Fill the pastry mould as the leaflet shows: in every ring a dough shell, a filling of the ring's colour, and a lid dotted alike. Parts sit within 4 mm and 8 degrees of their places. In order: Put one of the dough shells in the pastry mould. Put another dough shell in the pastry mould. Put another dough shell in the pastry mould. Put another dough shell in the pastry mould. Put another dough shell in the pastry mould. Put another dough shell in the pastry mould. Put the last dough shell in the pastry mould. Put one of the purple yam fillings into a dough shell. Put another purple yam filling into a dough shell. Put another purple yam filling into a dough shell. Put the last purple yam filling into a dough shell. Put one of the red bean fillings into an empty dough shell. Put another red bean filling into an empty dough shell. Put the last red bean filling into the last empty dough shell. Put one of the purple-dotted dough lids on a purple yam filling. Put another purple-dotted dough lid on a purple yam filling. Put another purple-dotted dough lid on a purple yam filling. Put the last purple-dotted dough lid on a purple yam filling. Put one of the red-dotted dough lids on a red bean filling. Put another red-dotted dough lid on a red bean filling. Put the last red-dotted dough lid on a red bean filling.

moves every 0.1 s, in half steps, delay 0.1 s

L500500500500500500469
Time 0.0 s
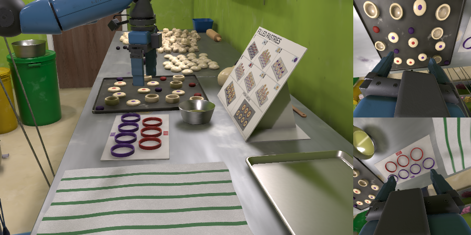C522 R474567491500600500476500403094e399520467 L465567607500600500476500403094e399532568

R496498494500500498500 L500500496
R490496482498502496500 L502500488
R484492466498504492500 L504500478500502498500
R480490452498506488500 L506500468
R472488436496508484500 L508500458500502498500
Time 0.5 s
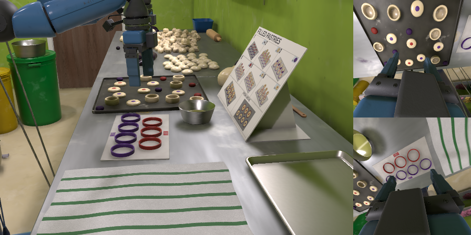C522 R472566486505600499474500404094e395523465 L465567604501600500475500403063e398532567

R466484424494508482500 L512502450498502498500
R460480412492510480500 L514502442498502496500
R456480406492512480500 L514502438
R454480402492512480500 L514502436500502498500
R454478400492512480500 L516502436498504498500
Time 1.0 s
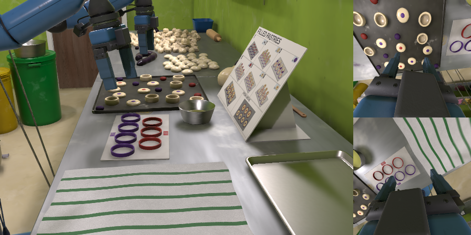C522 R460560460524597491464500407094e372533455 L469568587503600500473501404063e395533562

R454478400492512482500 L516502436498504496500
R454478400492512484500 L514502436
R454478400492512486500 L514502436498502498500
R454480400492512486500 L516502436498504498500
R454480400492512488500 L516502436
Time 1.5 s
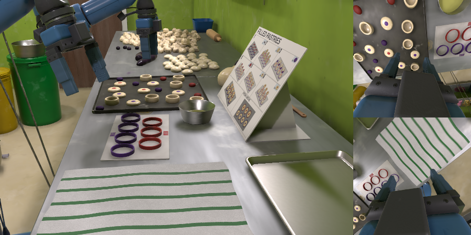C522 R448554435536591482455501411094e356535451 L473568571505600499471500404063e395533559

R452478400492512490500 L516500436498502498500
R452478400492512490500 L516500436498504498500
R452480400492512490500 L514500436
R452480400494512492500 L514500436500502500500
R452478400494512494500 L514500436500504500500
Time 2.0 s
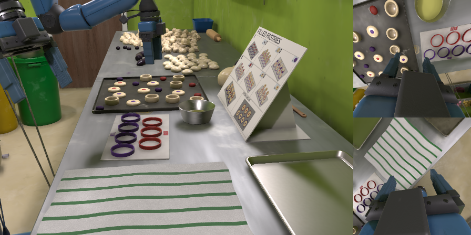C522 R433548405544586472444501417094e345534455 L477569551506600498468500405063e397533555

R450480400494512496500 L516500436
R450480398496512496500 L516500436498502498500
R454480404496512498500 L514500440498502500500
R458482414496512498500 L512500446500504500500
R464486428498510500500 L510500454
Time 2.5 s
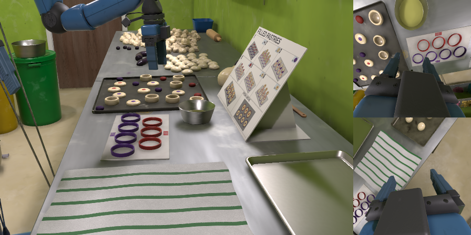C522 R421543381543583465437500423094e350535454 L481569535506600498465500406063e401532552

R470488440500508500500 L508498462
R478490454 L508498472
R484492470498504500500 L504500482498502500500
R490496484 L502500490
R496498494
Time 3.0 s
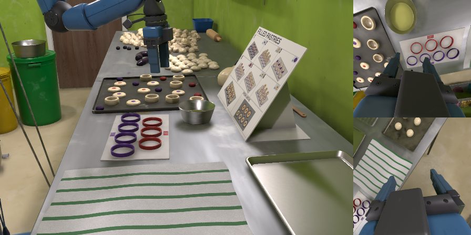C522 R414540368542582462432500426094e354535448 L483569527506600498464500407063e405531549

hold
hold
hold
B499503504
B496512514
B491524525
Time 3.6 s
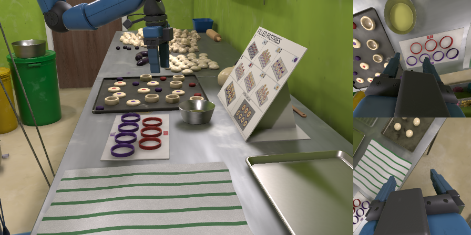C522 R414540368542583462433500426094e355535448 L483569527506600498464500407063e405531550

B487533535
B486537541
B486537541
B487533536
B490524527
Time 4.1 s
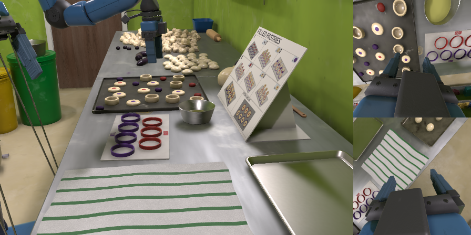C522 R431539402547582468444499417094e360535472 L476569569507600498478499402063e394531580

B495513515
hold
hold
hold
hold
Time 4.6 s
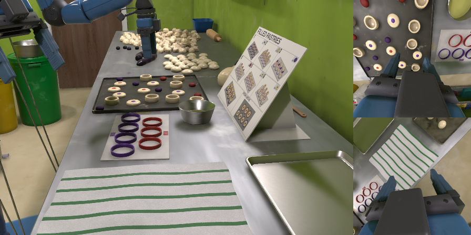C522 R434540408548583470447500415094e361535476 L473569577507600499482500402063e391531585

hold
hold
hold
hold
hold
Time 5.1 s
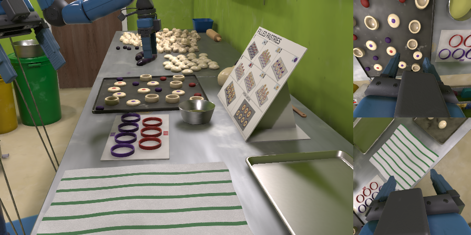C522 R434540409548582470447500415094e361535476 L472569578507600498482500402063e391531585

hold
R500502502 L500504502
R498510504e500514500 L500512502e500514500
R498524502e500528500 L498526502e500528500
R500538500e500538500 L498538500e500538500
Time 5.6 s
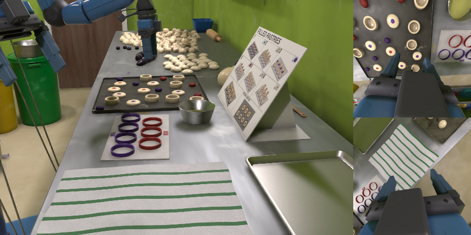C522 R434542409548582470447500415094e361538476 L473571578507600499482500402063e391534585

R502550498e498540504 L500548500e498540500
R500550498e496540504 L502548498e498542500
R500544500e498540502 L500544498e500540500
R500540502e500540500 L500540500e500540500
R498538502e500540500 L498538502e500540500
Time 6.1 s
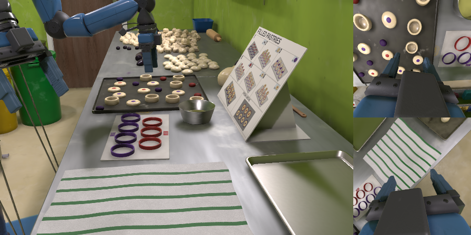C522 R434555409548582470447500415094e360549477 L473584578507600499482500402063e391545585

R498536500e500540500 L500538502e500540500
R500536500e502540498 L500538500e500540500
R500540500e500540500 L500540500e500540500
R500540500e500540500 L500538500e500540500
R500540500e500540500 L500538500e500540500
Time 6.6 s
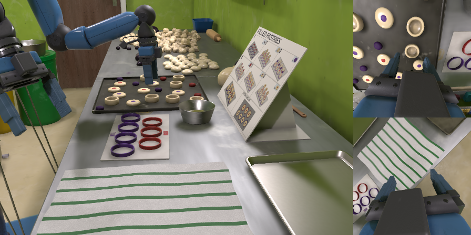C522 R434565409548582470447500415094e360558477 L473594578507600499482500402063e391554585

R500534500e502540498 L500534500e502540500
R500524500e506538494 L500524500e504538500
Re504522494 L500510500
hold
hold
